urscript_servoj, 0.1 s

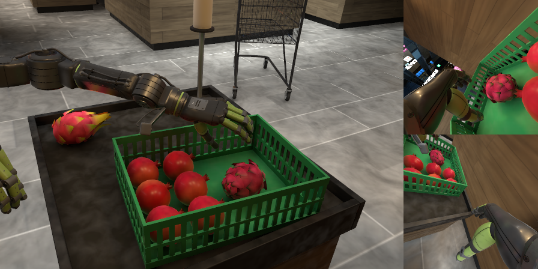R joints 110 14 -86 101 -106 93 -94, 466 30 186, 0 0 -100, 100 0 0, 96, tips 15 -12 123, 21 106 124, 4 106 125, -13 107 122, -28 104 102. L joints 88 40 -86 49 48 -24 20, 786 403 128, 56 28 -78, -83 19 -52, 80, tips 15 2 124, 21 -94 126, 4 -93 125, -13 -95 121, -27 -90 109. Torso joints 201. Camera 908 -287 563, -23 82 -52, 96 29 4
servoj([1.9225, 0.2446, -1.4924, 1.7584, -1.8506, 1.6279, -1.6475]) # right
rq_move(0) # right
set_thumb([0.015, -0.012, 0.123]) # right
set_index([0.021, 0.106, 0.124]) # right
set_middle([0.004, 0.106, 0.125]) # right
set_ring([-0.013, 0.107, 0.122]) # right
set_little([-0.028, 0.104, 0.102]) # right
servoj([1.5317, 0.6946, -1.5076, 0.8509, 0.8453, -0.4155, 0.3512]) # left
rq_move(42) # left
set_thumb([0.015, 0.002, 0.124]) # left
set_index([0.021, -0.094, 0.126]) # left
set_middle([0.004, -0.093, 0.125]) # left
set_ring([-0.013, -0.095, 0.121]) # left
set_little([-0.027, -0.090, 0.109]) # left
set_torso([0.201])

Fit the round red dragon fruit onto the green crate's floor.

servoj([1.5844, 0.7093, -1.5646, 0.8324, 1.1690, -0.4945, 0.0201]) # left
rq_move(52) # left
set_thumb([0.015, 0.001, 0.124]) # left
set_index([0.021, -0.092, 0.125]) # left
set_ring([-0.013, -0.092, 0.122]) # left
set_little([-0.028, -0.093, 0.107]) # left
